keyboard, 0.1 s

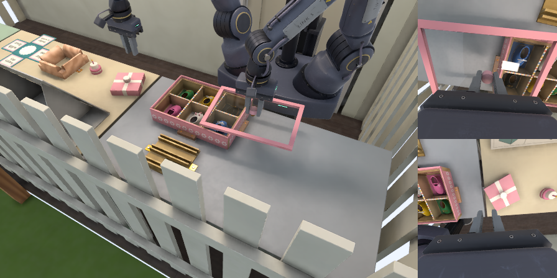R -296 551 871, 0 100 0, -88 0 47, 20. L 118 620 621, 0 100 0, -92 1 39, 25. Base. Camera 732, -3 77 63, 100 4 0

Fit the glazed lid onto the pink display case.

L> a21 w12 e1 x25
